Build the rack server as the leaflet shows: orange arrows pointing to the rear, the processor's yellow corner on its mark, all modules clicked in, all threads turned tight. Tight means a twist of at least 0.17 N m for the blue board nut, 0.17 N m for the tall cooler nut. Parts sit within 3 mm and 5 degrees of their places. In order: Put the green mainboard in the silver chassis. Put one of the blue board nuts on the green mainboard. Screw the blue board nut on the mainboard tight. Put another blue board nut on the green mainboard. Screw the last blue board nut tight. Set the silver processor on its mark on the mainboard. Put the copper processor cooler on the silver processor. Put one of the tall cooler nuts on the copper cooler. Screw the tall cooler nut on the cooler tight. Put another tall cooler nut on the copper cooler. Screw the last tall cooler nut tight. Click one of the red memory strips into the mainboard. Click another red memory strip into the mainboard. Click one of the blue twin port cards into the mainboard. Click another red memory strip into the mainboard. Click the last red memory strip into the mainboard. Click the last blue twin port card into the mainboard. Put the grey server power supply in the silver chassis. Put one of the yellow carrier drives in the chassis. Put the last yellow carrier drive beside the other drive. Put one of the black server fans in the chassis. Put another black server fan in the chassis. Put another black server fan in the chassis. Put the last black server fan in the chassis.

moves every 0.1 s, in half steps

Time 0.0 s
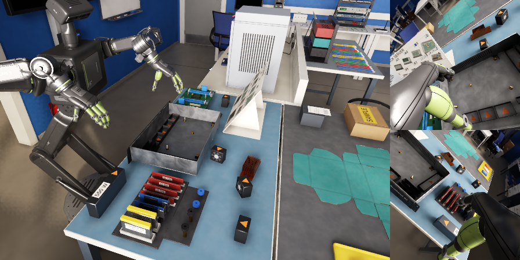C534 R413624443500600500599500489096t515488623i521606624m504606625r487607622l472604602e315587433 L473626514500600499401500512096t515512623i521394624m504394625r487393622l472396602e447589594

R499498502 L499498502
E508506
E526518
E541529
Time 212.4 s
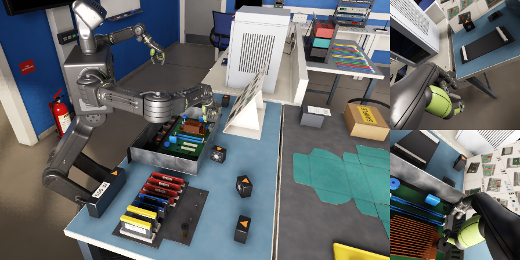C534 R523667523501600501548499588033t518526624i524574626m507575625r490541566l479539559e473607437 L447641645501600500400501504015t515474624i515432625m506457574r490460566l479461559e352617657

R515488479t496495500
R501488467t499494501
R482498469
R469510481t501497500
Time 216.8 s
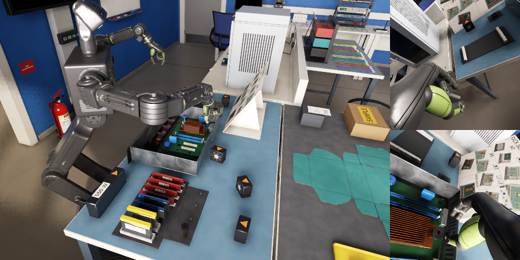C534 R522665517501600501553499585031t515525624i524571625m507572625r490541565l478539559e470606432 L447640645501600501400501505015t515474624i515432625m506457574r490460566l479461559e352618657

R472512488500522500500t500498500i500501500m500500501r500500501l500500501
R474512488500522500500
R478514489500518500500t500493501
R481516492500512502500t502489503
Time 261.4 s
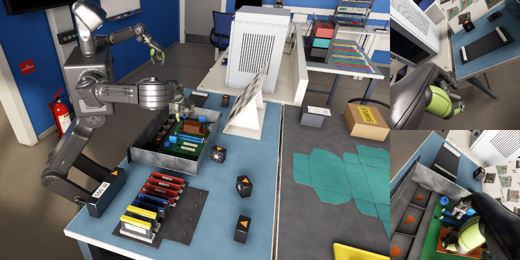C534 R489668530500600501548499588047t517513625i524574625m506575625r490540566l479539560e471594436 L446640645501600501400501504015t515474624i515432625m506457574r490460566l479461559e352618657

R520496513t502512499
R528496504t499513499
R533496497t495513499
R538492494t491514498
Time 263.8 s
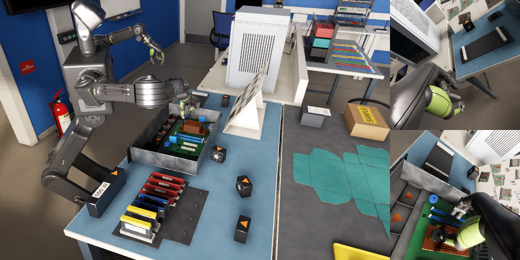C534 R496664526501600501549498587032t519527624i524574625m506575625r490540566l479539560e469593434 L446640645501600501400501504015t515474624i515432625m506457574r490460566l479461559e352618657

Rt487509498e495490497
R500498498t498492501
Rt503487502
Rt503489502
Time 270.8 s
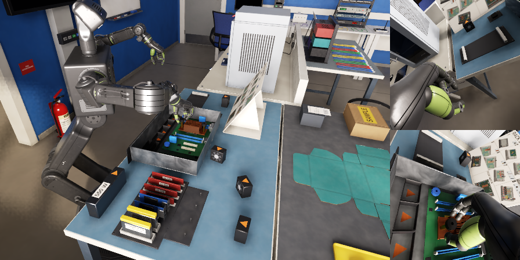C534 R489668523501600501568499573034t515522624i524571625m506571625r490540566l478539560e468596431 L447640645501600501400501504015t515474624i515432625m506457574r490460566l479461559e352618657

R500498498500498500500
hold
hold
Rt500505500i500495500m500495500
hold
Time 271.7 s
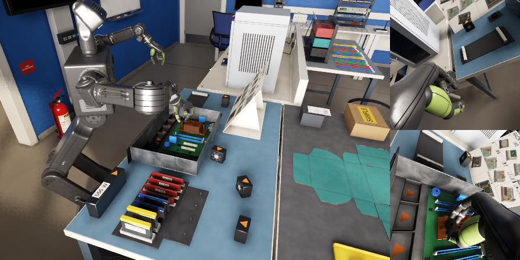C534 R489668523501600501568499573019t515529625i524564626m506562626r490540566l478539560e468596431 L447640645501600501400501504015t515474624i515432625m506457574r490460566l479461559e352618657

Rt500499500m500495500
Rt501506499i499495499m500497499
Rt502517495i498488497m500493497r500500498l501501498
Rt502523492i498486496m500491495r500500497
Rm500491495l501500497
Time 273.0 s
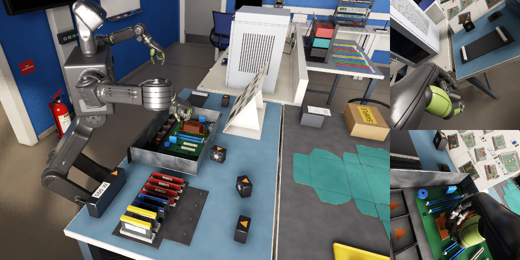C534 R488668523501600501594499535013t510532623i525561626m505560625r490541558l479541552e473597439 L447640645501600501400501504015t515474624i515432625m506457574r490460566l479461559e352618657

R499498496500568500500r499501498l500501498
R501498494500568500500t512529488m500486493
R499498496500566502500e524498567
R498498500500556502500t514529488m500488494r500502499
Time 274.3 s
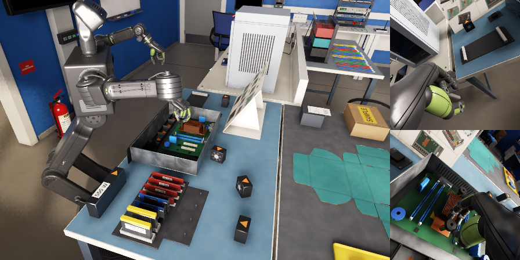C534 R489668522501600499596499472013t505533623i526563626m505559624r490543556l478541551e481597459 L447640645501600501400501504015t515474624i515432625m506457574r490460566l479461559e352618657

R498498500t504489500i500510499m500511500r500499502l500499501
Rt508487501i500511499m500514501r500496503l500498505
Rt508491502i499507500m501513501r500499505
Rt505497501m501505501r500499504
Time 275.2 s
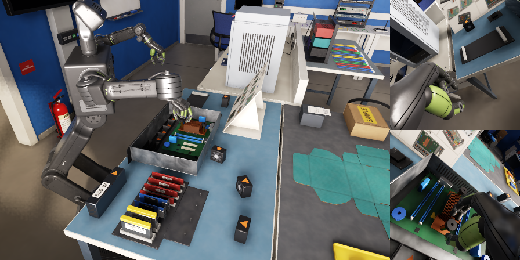C534 R489668523500600500596499472035t515522624i524572625m506572625r490540566l479539558e481597459 L447640645501600501400501505015t515474624i515432625m506457574r490460566l479461559e352618657

hold
Rl500500502
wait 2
R498496498
R498492498
R498486498
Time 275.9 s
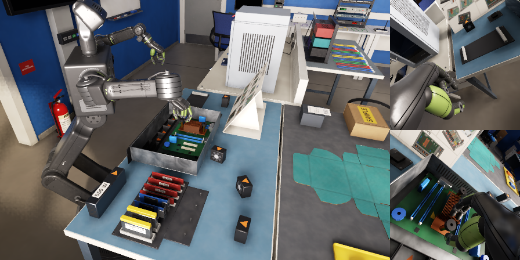C534 R489667522500600500596500472035t515522624i524572625m506572625r490540566l478539560e481597459 L447640645501600501400501504015t515474624i515432625m506457574r490460566l479461559e352618657

R498480498
R498478500
R498480500
R498488498
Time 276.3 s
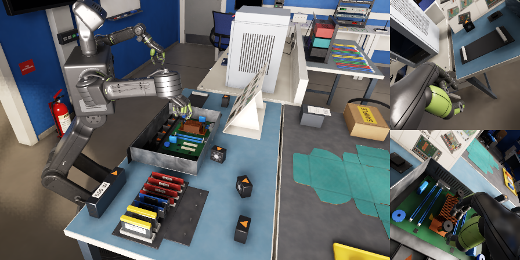C534 R489664523500600500596499472035t515522624i524572625m506572625r490540566l478539560e480595458 L447640645501600501400501504015t515474624i515432625m506457574r490460566l479461559e352618657

R499494496500502500500
hold
hold
hold
R500494492500496500500t500511500i500489500m500489500
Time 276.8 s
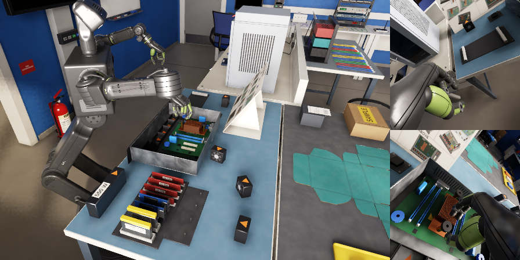C534 R489663522500600499596499471035t515522624i524572625m506572625r490540566l478539560e480595458 L447640645501600501400501504015t515474624i515432625m506457574r490460566l479461559e352618657

R498488481500490500500t501507499i500496499m500497499
R499484457500480500500t500503500i500496500m500497500
R498486434500468498500t500503500i500496500m500496500e460492401
R501492412500458500500t500501501i500496501m500496501e435502367
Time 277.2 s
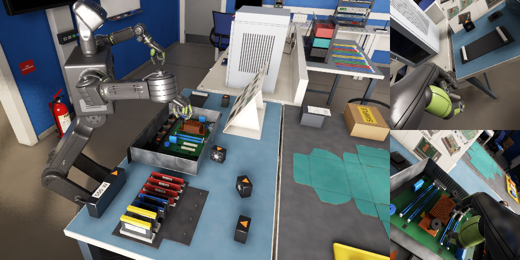C534 R489661514501600499599499485023t515528624i524566626m506566625r490540566l478539560e475593444 L447641645501600500400501505015t515474624i515432625m506457574r490460566l479461559e352618657

R503496402502450500500t500503500i500495500m500495500e405522346
R504498398502448498500t500502499m500498499e378536346
R502498398500450498500t501514496i499492497m500493497r500500498l500500498e362550365
R492498398498452500500t500502500i500500499m500499500r500500501l501500500
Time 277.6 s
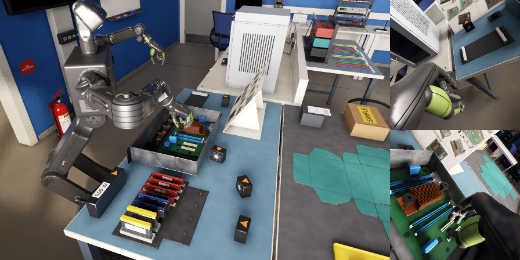C534 R490660493501600501597498523012t515533623i524560625m506561624r490540565l478539559e450601412 L447640645501600501400501504015t515474624i515432625m506457574r490460566l479461559e352618657

R479498399498454500500t501506499i499496499m500497499r500500499l501500499
R472498404500454500500t501511496i499494498m499494498r500500498l500500498
R472500406500454500500t500496501i500502501m500502501r500500501l500500501
R476500405500452500500
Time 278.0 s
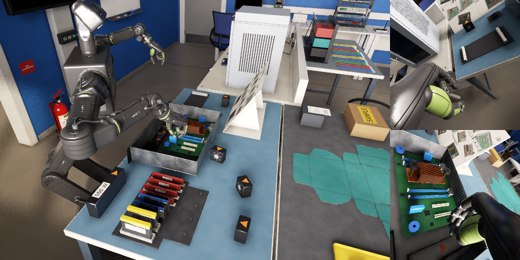C534 R485660473502600501584498554000t516542621i523555623m506556623r490540564l479539558e418616398 L446640645501600501400501504015t515474624i515432625m506457574r490460566l479461559e352618657

R482500404500450500500r500500502l500500502e411548497
R487502401498450500500e436538502
R487504401500448500500e460524504
R488514405500448500500e479516503
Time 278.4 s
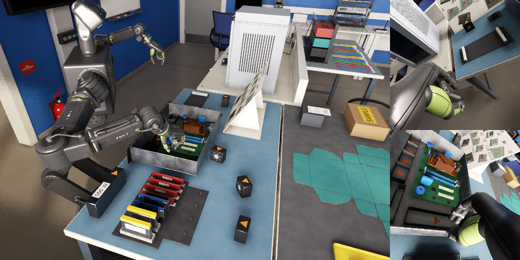C534 R481661451502600502559497581013t515532624i523561625m506561625r490540566l479539560e402624398 L446640645501600501400501505015t515474624i515432625m506457574r490460566l479461559e352618657

R491526412500452500500
R493540429498462500500
R495550448498472500500
R497544469498482500500
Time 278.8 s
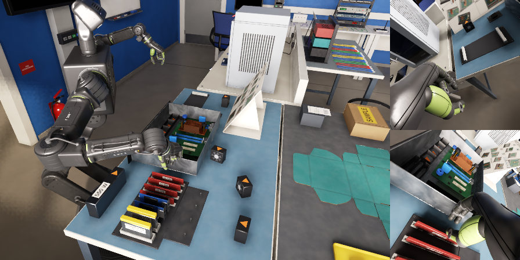C534 R479669435502600503533497594014t515532624i523561625m506561625r490540566l479539560e401625398 L446640644501600501400501505015t515474624i515432625m506457574r490460566l479461559e352618657

R500530484498490500500
R499516494
hold
hold
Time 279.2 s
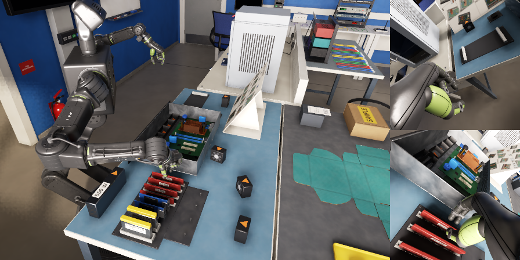C534 R479673433502600502529497596014t515532624i523561625m506561625r490540566l479539560e402625398 L446640644501600501400501504015t515474624i515432625m506457574r490460566l479461559e352618657

hold
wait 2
R503498503
hold
R503498503
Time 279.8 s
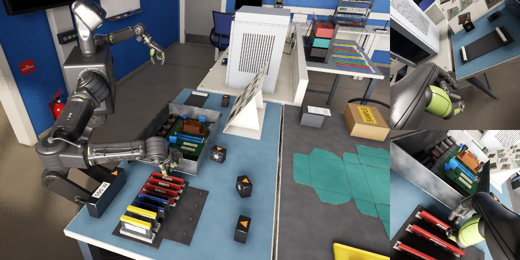C534 R480673433502600502529497596014t515532624i523561625m506561625r490540566l479539560e402625398 L446640644501600501400501504015t515474624i515432625m506457574r490460566l479461559e352618657

hold
hold
R500504500
R500508500
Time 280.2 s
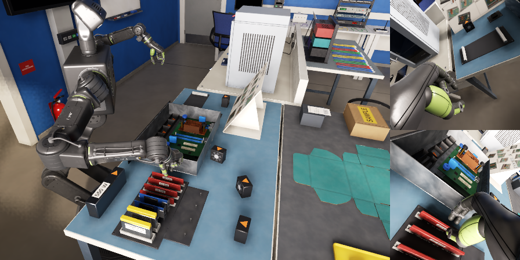C534 R480673433502600502529497596014t515532624i523561625m506561625r490540566l479539560e402624398 L446640644501600501400501504015t515474624i515432625m506457574r490460566l479461559e352618657

R500512502
R500516502
R498520502
R498520502
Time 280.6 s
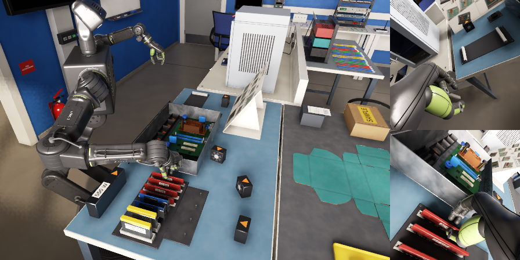C534 R479677434502600502529497596014t515532624i523561625m506561625r490540566l479539560e402624398 L446640644501600501400501504015t515474624i515432625m506457574r490460566l479461559e352618657

R500516502e502506500
R502508500e502508500
hold
R500500500
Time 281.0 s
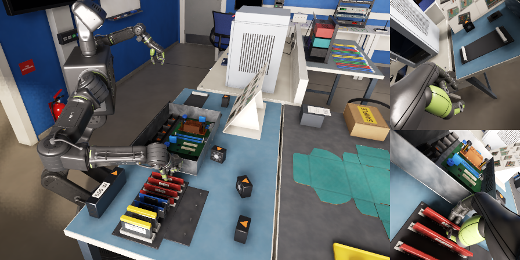C534 R479679434502600502529497596014t515532624i523561625m506561625r490540566l479539560e402625398 L446640644501600501400501504015t515474624i515432625m506457574r490460566l479461559e352618657

hold
hold
Rt500504500i500496500m500495500
hold
Ri500495500m500495500
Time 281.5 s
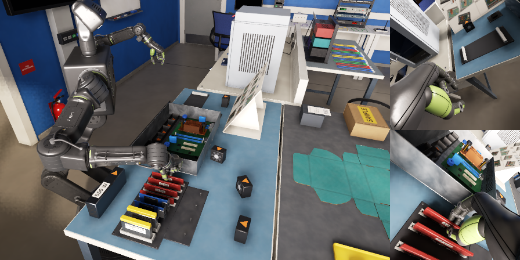C534 R479680434502600502529497596007t515535624i523557625m506557625r490540566l479539560e402625398 L446640644501600501400501504015t515474624i515432625m506457574r490460566l479461559e352618657

Rt500503500i500495500m500495500
Rt499503500i500495500m500495500
Rt499499500i500495500m500497500
Rt500505498i499498499m500498498r500500499
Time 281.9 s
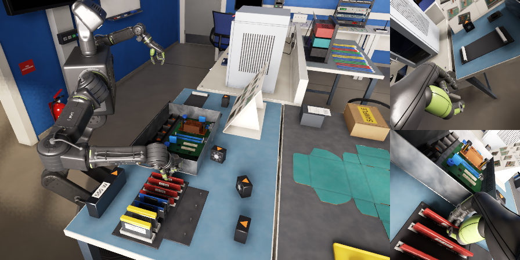C534 R479679434502600502529497596004t515535625i524553626m506554626r490540566l479539560e402625398 L446640645501600501400501504015t515474624i515432625m506457574r490460566l479461559e352618657

Rt501512496i499496498m499496497r500500497l500500497
Rt502519493i498495497m499494496l501500497
Rt502517494i499493497r500500497
Ri498492497m500492497r500500497l501501498
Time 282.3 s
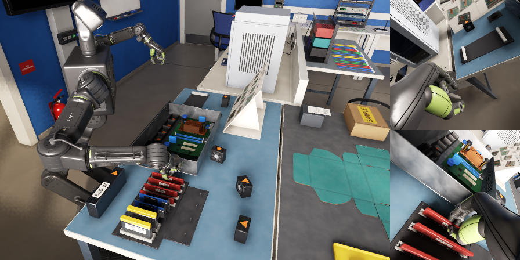C534 R479680434502600502529497596001t515538623i524554625m506554625r490540563l479539557e402625398 L446640644501600501400501504015t515474624i515432625m506457574r490460566l479461559e352618657

Rm500492496r500500497l501500498
Rr500500497l500500498
R500494500r500500497l500500498
R502486502
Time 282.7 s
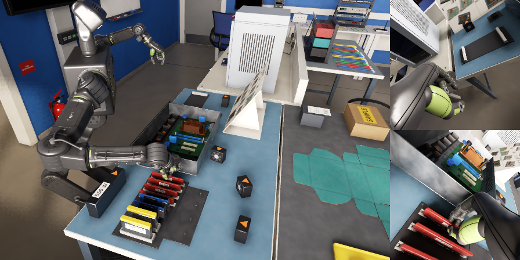C534 R479679434502600502529497596001t515538624i523554625m507554625r490540559l479540554e402625398 L446640644501600501400501504015t515474624i515432625m506457574r490460566l479461559e352618657

R503470507r500501497l500501498
R503452513
R508436528
R513426544r499501499l500501498
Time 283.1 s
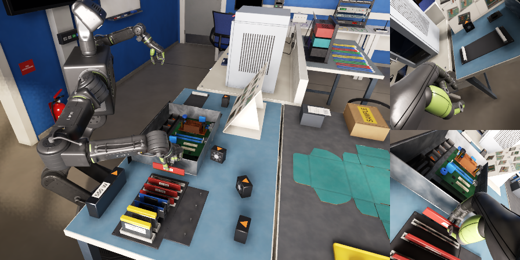C534 R480668438502600502529498596001t515538624i523554625m507554625r491541557l479541552e403624398 L446640644501600501400501504015t515474624i515432625m506457574r490460566l479461559e352618657

R517428561498500498500
R520436574497500497500
R524454585r500502499
R527472592498500498500
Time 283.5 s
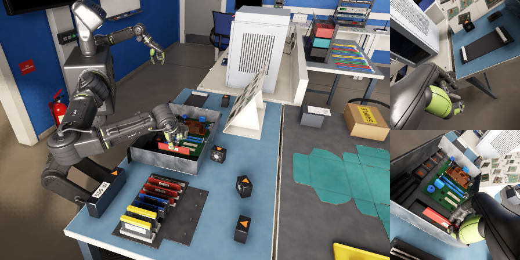C534 R485656455503600500529499596001t515538624i523554625m507554625r490542556l478541551e412619398 L446640645501600501400501504015t515474624i515432625m506457574r490460566l479461559e352618657

R527484598497500497500
R529492601497500497500
R529496603497500497500
R529496603497500495500e585448533
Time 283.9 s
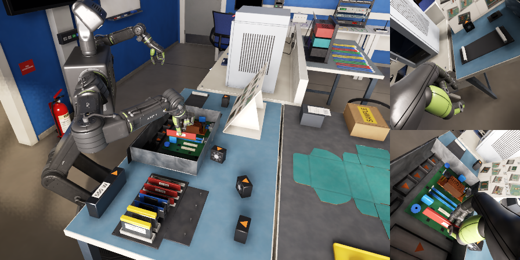C534 R491654477505600497529502596001t515538624i523554625m507554625r490543556l478541551e429610401 L447640645501600501400501504015t515474624i515432625m506457574r490460566l479461559e352618657

R529496603e587448540
R529494601499500496500e587448550
R527498602497500497500
R529496601497500495500
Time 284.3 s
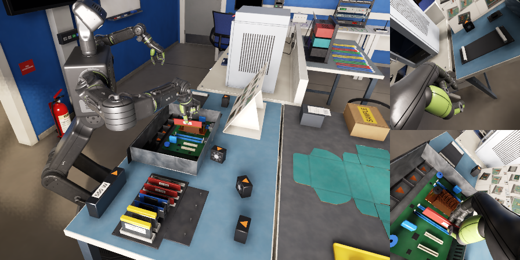C534 R497654499507600494529504596001t515538624i523554625m507554625r490543556l478541551e449598412 L447640645501600501400501504015t515474624i515432625m506457574r490460566l479461559e352618657

R527496600497500495500
R527496600
R527504598499502496500e567468588
R525516592e558476589
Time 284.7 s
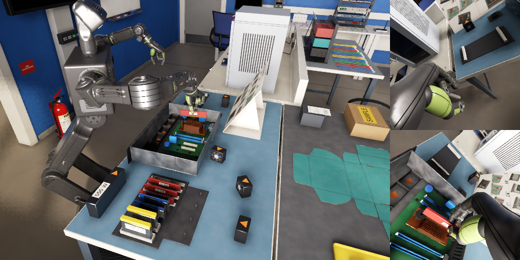C534 R503655521509599492529505596001t515538624i523554625m507554625r490543556l478541551e465591430 L447640645501600501400501504015t515474624i515432625m506457574r490460566l479461559e352618657

R520526574498500498500
R515532554498500498500
R509534533
R505534513500500498500
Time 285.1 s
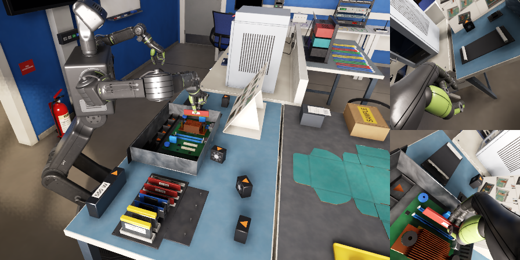C534 R506662532509599491529506595001t515538624i523554625m507554625r490543556l478541551e474591444 L447641645501600501400501505015t515474624i515432625m506457574r490460566l479461559e352618657

R502538502
R498540498
R498534498
R498522498
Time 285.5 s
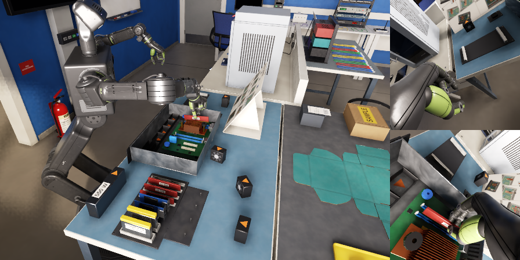C534 R506670533510599491529506595001t515538624i523554625m507554625r490543556l478541551e476595445 L447640645501600501400501504015t515474624i515432625m506457574r490460566l479461559e352618657

R498510498e503500507
hold
hold
hold
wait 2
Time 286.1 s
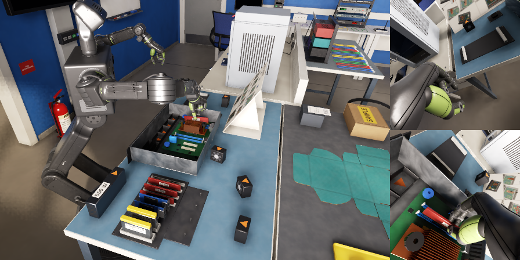C534 R506671533510599491529506595001t515538624i523554625m507554625r490543556l478541551e476595446 L447640645501600501400501504015t515474624i515432625m506457574r490460566l479461559e352618657

R497496493
hold
hold
hold
R498502500498498498500
